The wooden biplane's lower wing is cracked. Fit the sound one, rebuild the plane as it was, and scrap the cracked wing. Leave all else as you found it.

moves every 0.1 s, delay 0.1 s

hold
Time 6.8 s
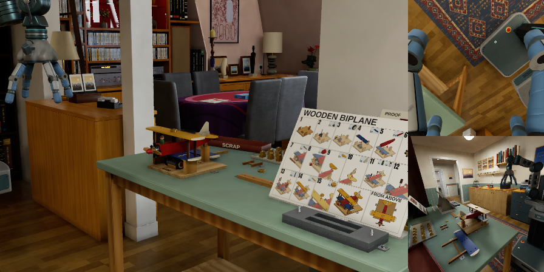C510 R383534589500600500425500566160t500407658i593500658m500593658r407500658e315495595

R500498500
R500493500e500493500
R500489500e500488500
R500491500e499489500
hold
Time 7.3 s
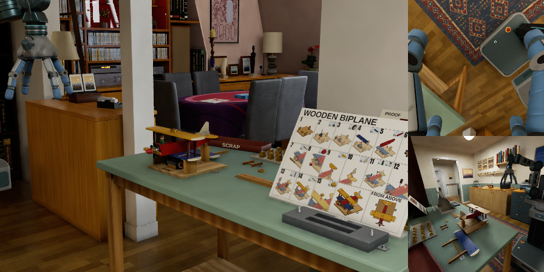C510 R383531589500600500425500566160t500407658i593500658m500593658r407500658e316492595

hold
hold
hold
hold
B500500493
B500500481
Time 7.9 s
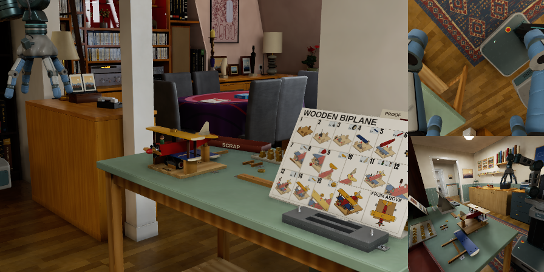C510 R383530589500600500425500566160t500407658i593500658m500593658r407500658e315491595

B500500466
B500500453
B500500442
R499499499 B500500434
B500500429
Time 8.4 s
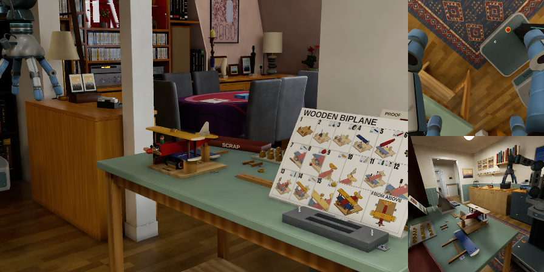C510 R376530575500600500437500577160t500407658i593500658m500593658r407500658e311491592

B500500427
B500500428
B500500433
B500500440
B500500450
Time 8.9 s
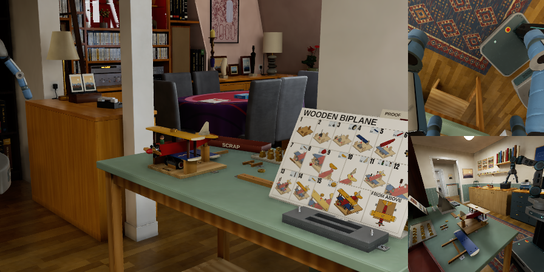C510 R360530555500600500459500591160t500407658i593500658m500593658r407500658e302491588

B500500463
R501500501 B500500477
B501500490
B506500493
B516500486
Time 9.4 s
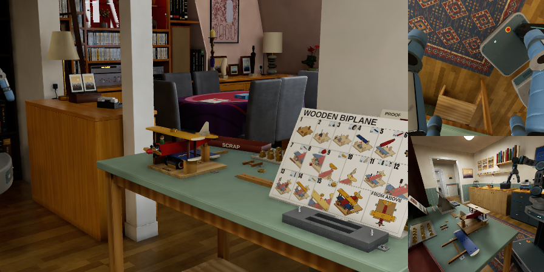C510 R353530548500600500469500595160t500407658i593500658m500593658r407500658e298491587

B528499473
B538499462
B547498454
B555497447
B561497441
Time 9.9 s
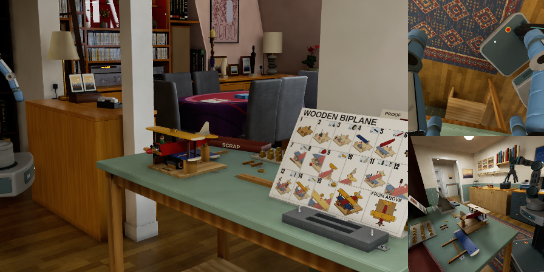C510 R361530546500600500482500598160t500407658i593500658m500593658r407500658e310491591

B564496439
R500500499 B565496437
B564496439
B560497444
B555497448
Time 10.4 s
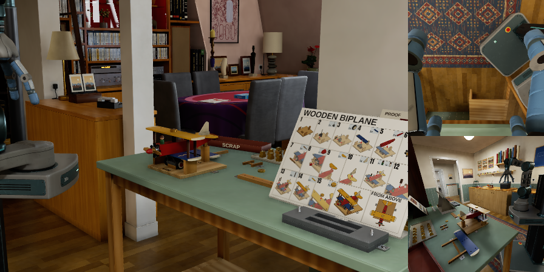C510 R376530538500600500505500600160t500407658i593500658m500593658r407500658e336491595

B548498455
B539498464
B528499474
R499500501 B517499485
hold
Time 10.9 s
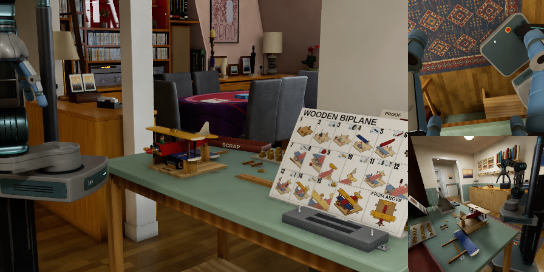C510 R384530532500600500520500598160t500407658i593500658m500593658r407500658e354491593

R500500500
hold
hold
hold
hold
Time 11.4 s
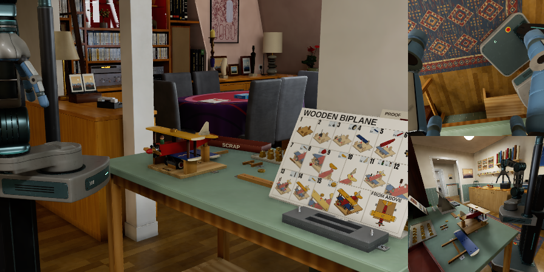C510 R384530532500600500520500598160t500407658i593500658m500593658r407500658e356491593

R504501507500502500500t500508500i492500500m500492500r508500500 B500500500
R510503516500505500500t500512500i488500500m500488500r512500500
R518505530500509500500t500511500i489500500m500489500r511500500
R524506541500512500500t500511499i490500499m500490499r510500499
R528507547500513500500t500511500i489500500m500489500r511500500
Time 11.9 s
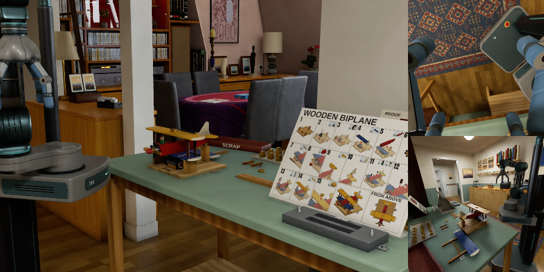C510 R389532541500600499529501596144t500419658i582500658m500582658r418500658e354491597

R530507548501514500500t500511500i489500500m500489500r511500500
R530508548501514499500t500511500i489500500m500489500r511500500
R530508549501514499500t500504500i491500500m500491500r509500500
R530508549501514499500t500504500i496500500m500496500r504500500e487507475
R530507549502515500500t500501500i500500499m500500499r500500499e495502466
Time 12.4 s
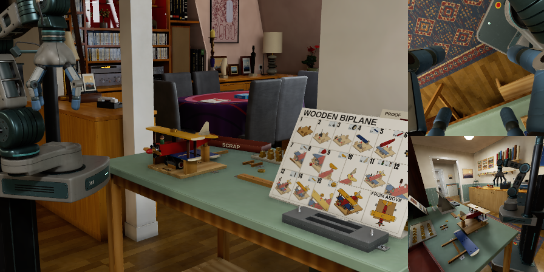C510 R403536564500600498550502587116t500433658i568500658m500568658r432500658e345496600

R530507549502514500500t500509500i489500500m500489500r511500500
R530508550502514500500t500501500i498500500m500498500r502500500
R531508549502514499500t500510500i485500500m500485500r515500500
R531508549502514499500t500497500i503500500m500503500r497500500
R530508550502514499500
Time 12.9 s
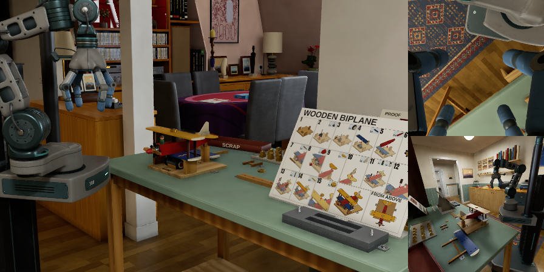C510 R420540592500600498573501569098t500441658i558500658m500558658r442500658e350495582

R531508550502515500500
R531508550501515500500e553495489
R530508550501515499500e557497492
R530507549501516499500e556498500
R528507547501517499500
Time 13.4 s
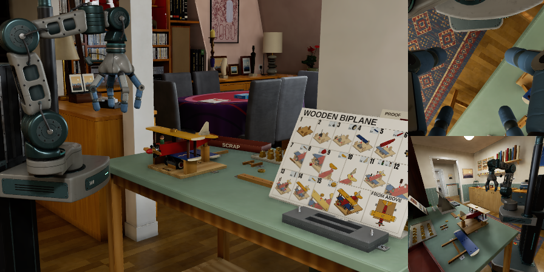C510 R435544617500600499589501546109t500436658i564500658m500564658r436500658e375492576

R525506542501514499500
R522506537501511499500
R524506539500510499500
R528507545500510499500
R530508549500511499500
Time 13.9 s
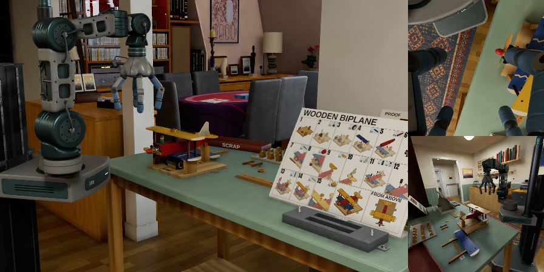C510 R446547637500600500597501526109t500436658i564500658m500564658r436500658e397491586

R530509549500512499500
R530509549501513499500
R530509549501514499500
R529508547501514500500
R528508545501513500500
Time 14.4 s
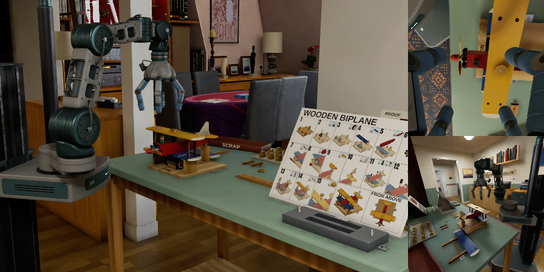C510 R463552665500600499600500500109t500436658i564500658m500564658r436500658e418494607

R522507535501510499500
R514504522500507499500
R507501510
hold
R500500500501500499500
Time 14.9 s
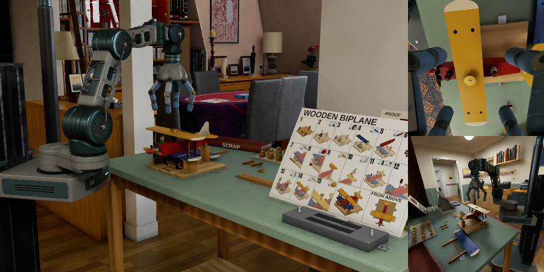C510 R471554679499600499599501487109t500436658i564500658m500564658r436500658e429498622

hold
hold
hold
R500500500500522500500t500511500i488500500m500489500r511500500
R500500499500544500500r512500500
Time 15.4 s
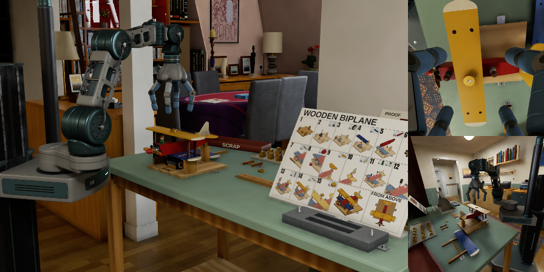C510 R471554679500600500599500487109t500436658i564500658m500564658r436500658e429498621

R500500500500553500500t500512500i488500500m500488500r512500500
R500500500500554500500t500512500i488500500m500488500r512500500
R500501500500554500500t500512500i488500500m500488500r512500500
R500501500499550500500t500512500i488500500m500488500r512500500
R500503499499534500500t500513500i487500500m500487500r513500500
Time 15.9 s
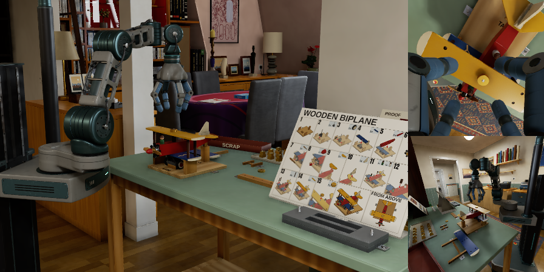C510 R471554679500600501551501414074t500454658i547500658m500547658r453500658e429499625

R500505497499517500500t500513500i487500500m500487500r513500500
R500508494500511500500t500505498i493500498m500493498r507500498
R501511493500514500500t500517493i474500489m500474489r526500489
R502513492500516500500t500506498i491500497m500491497r509500497
R502513491500517500500t500516494i476500490m500476490r524500490
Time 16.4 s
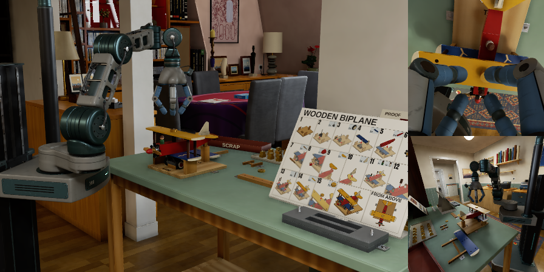C510 R471558676500600500508500400029t500475654i523500653m500524653r477500653e429501627

R502513491500518500500t500493504i509500505m500509505r491500505
R502513491500518500500
R502513492499517500500i515500507
R502512492499516500500
R502510494500512500500i503500501
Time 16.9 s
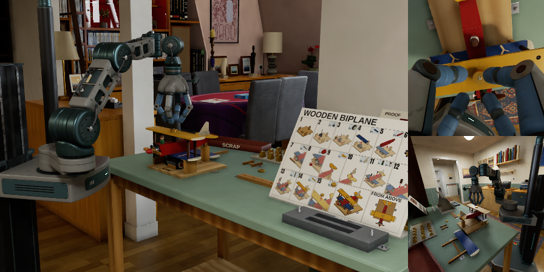C510 R472565672500600500476500403038t500471657i528500657m500528657r472500657e428508629

R501506496500508500500
R500503498
hold
hold
hold
R500501500t500505500i495500500m500496500r504500500
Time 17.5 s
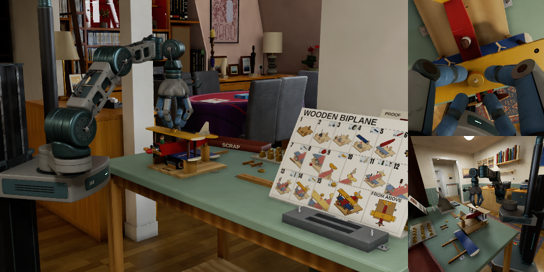C510 R473567670500600500466500406040t500470657i529500658m500529657r471500657e428511629

R499503500
R499504500t500505500i495500500m500496500r504500500
R499505500t500503499i495500498m500496499r504500499
R500505500t500511495i483500492m500483493r517500493
R500505500t500504499i494500498m500495498r505500498
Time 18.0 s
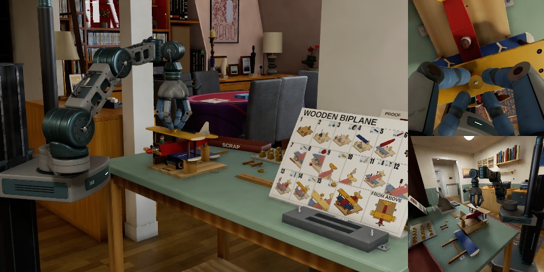C510 R473569670500600500466500406028t500477657i523500657m500524657r476500657e427512630

R500505500t500508496i487500494m500488494r512500494
R500505500t500494503i509500504m500508504r492500504
R500505500i509500504e496507498
R499505500i511500505e494506496
R499505499i508500503
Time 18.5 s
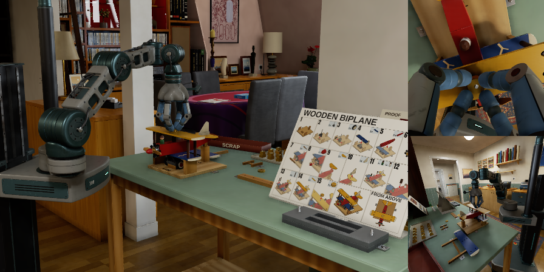C510 R473571670500600500466500406025t500478657i520500656m500521656r479500656e427515630

R500500500i503500502
Ri502500501
hold
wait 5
Rt500505500i496500500m500495500r505500500
Ri495500500
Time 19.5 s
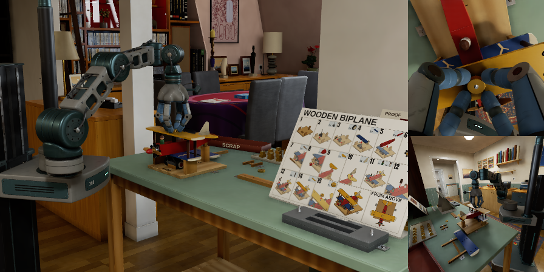C510 R472572670500600500466500406028t500477657i524500657m500523657r477500657e426515629

R500501500t500505500m500495500r505500500
Rt500499500i495500500m500498500r502500500
Rt500504498i494500497m500494497r506500497
Rt500508496i488500494m500488494r512500494
R500501500500496500500t500512494i483500491m500483491r517500491
R500501500500478500500
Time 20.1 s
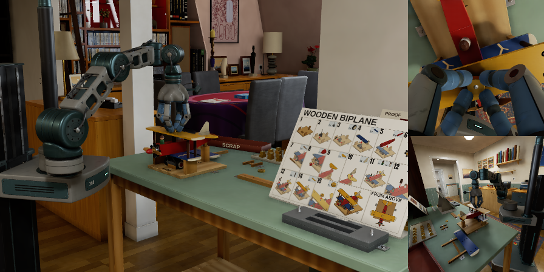C510 R473572670500600500466500406021t500480657i520500658m500520657r481500658e426515629

R500501500500457500500
R500500500500446500500
R500499500500443500500
R500499500501443500500
R500500500501444501500
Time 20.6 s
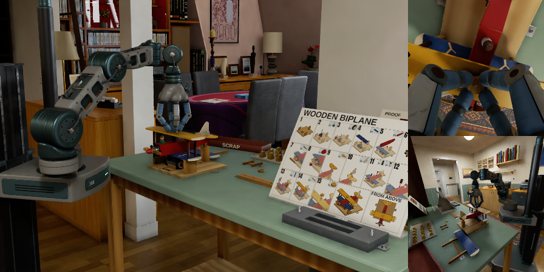C510 R473572670500600499537499407018t500481657i519500657m500519657r481500657e423515626

R500500500500445501500
R500500500500445500500
R500500500501445500500
R500499500501445500500
R500500500500445501500
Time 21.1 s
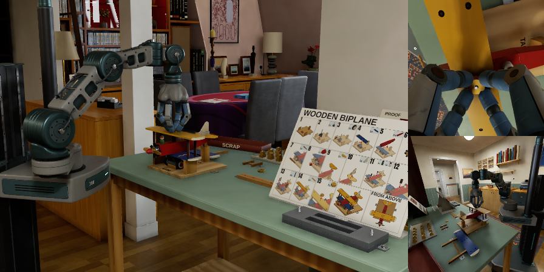C510 R472572670500600500598500482018t500481657i519500657m500519657r482500657e421515622

R501500499500446500500e503494491
R500499500500446500500e506484490
R500499500500445501500e509478490
R501500501500445501500e511475491
R500500500500445500500
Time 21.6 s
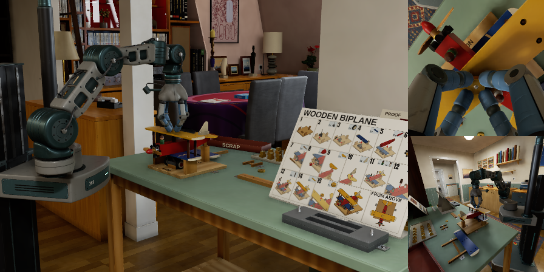C510 R472572670500600500568500574018t500481657i519500657m500519657r482500657e423509618

R499500500500445500500
R499500500500445500500
R500500500500445500500
R500500500500445500500
R500500500500445500500
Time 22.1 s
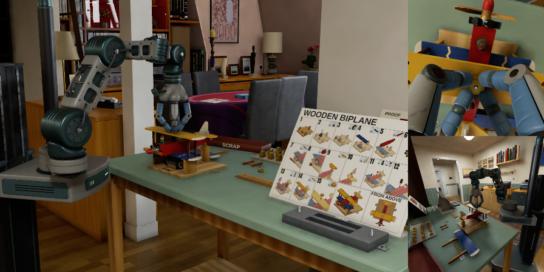C510 R473572670500600500474500597018t500481657i519500657m500519657r481500657e425503616

R500500499500445500500e500500500
R500500500500445500500
R499500500500445500500
R500500500500445500500
R500500500500445500500
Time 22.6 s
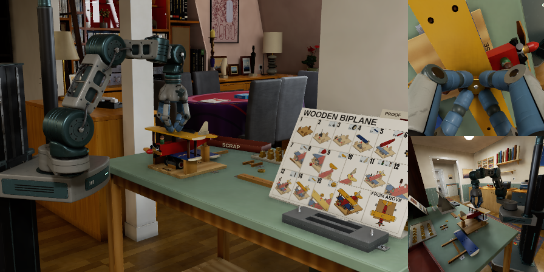C510 R472571670500600500405500530018t500481657i519500657m500519657r482500657e426502615

R500500500500444500500
R500500500500448499500e499500501
R500500500500467499500
Rt500509496m499484492
R500500499500498500500
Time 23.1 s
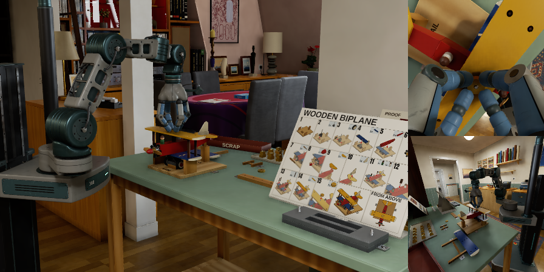C510 R472571671500600500416500446018t500481657i519500657m500519657r482500657e426501615

hold
hold
R500500500
Rt500507497i488500494m499488494r512500494
R500500500500501500500t500502499i496500498m500496498r504500498
R500500500500505500500t500499500i501500500m500501500r499500500
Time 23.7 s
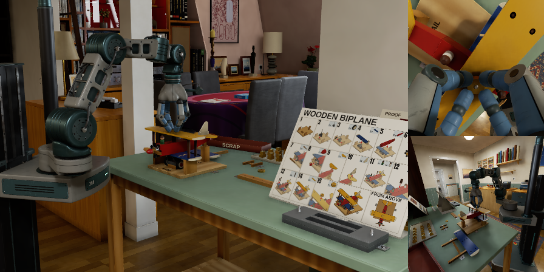C510 R472571670500600500417500444019t500481657i519500657m500519657r481500657e426501615

R500500500500524500500t500497500i503500500m500503500r497500500
R500500500500544500500
R500500500500555500500
R500500500500557500500e499503501
R500499500500557500500
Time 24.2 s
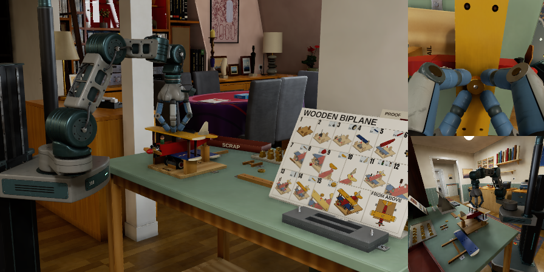C510 R473571670500600500400500505025t500478657i522500657m500522657r478500657e426501615

R500499500500557500500i501500500m500501500r499500500
R500500500500557500500t500499500
R500500500500557500500e498505501
R500500499500557500500m500501500r499500500
R500500500500557500500
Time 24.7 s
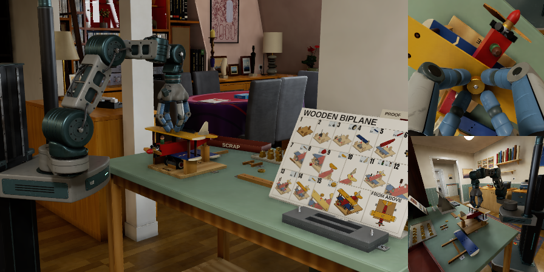C510 R473571670500600500454500589027t500477657i523500657m500523657r477500657e425502616

R500500500500557500500
R500500500500558500500
R500500500501557500500
R500500500501557500500e499505500
R500500500500557500500
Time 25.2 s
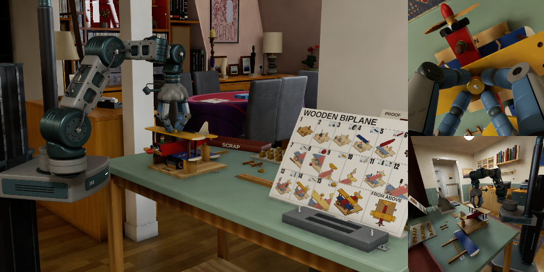C510 R473571671500600500553500585027t500477657i523500657m500523657r477500657e425503616

R500500500500557500500
R501500500500557500500
R500500499501557500500
R499500500501557500500
R500500500500557500500
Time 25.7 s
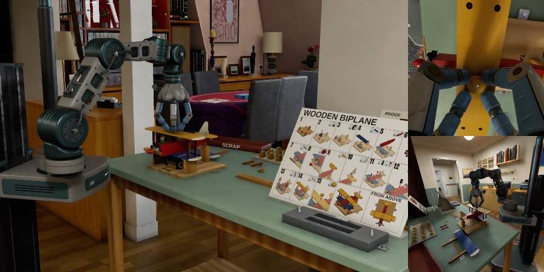C510 R472571670500600500600500497027t500477657i523500657m500523657r477500657e425505616

R501501500500557500500
R500501500500557500500
R499500500500557500500
R500500500500558500500e501496498
R500500500500558500500
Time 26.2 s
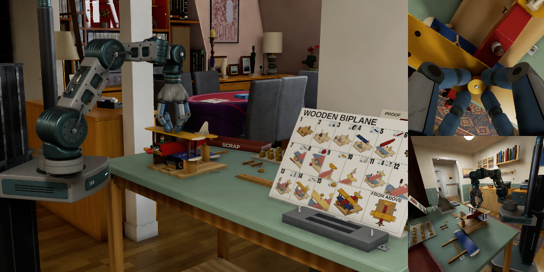C510 R472572670500600500548500412027t500477657i523500657m500523657r477500657e425505616

R500500500500557500500t500504500i495500500m500496500r504500500
R500500500500557500500
R500500500500553499500t500504500r504500500
R500500499500534500500t500499500i501500500m500496500r505500500
R499500499500508500500t500501500i497500499m500498499r503500499
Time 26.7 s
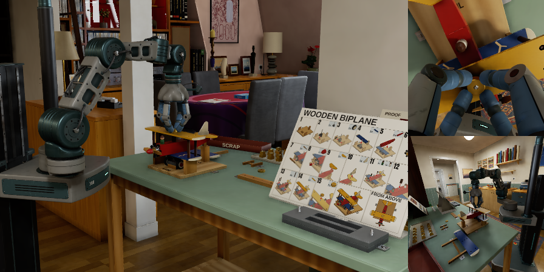C510 R473571671500600500453500412022t500480657i520500658m500521657r479500658e425504616

R500501500500478500500t500505498i492500496m500493497r507500497e499502501
R500500500500455500500t500508496i487500494m500491495r509500494
R500500500500445500500t500506497i490500495m500492496r508500496
R500500500500443500500t500506497i489500495m500491496r509500496
R500500500500443500500t500506497i488500494m500490495r510500495e500500500
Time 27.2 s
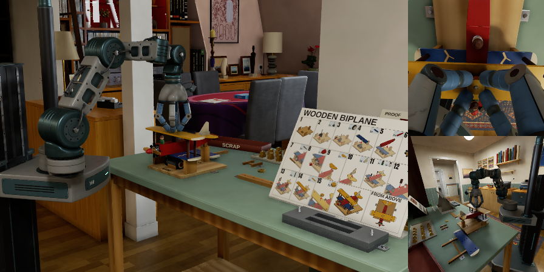C510 R472572670500600500510500401019t500481657i519500657m500519657r481500657e425504616

R500500500500442500500t500507497
R500499500500442500500
R500500500500443500500
R500500500500443500500
R500499500500443500500e501499500
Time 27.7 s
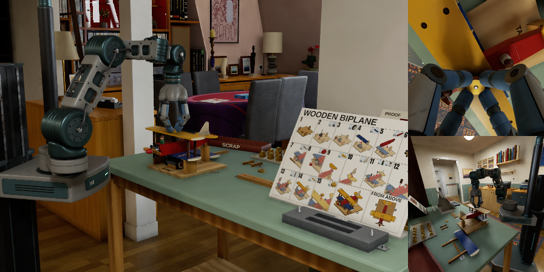C510 R473572670500600500591500459019t500481657i519500657m500519657r481500657e425503616

R500500500500443501500
R499500500500443500500
R500500500500442500500
R500499500499442500500
R500500500499443500500e499501501
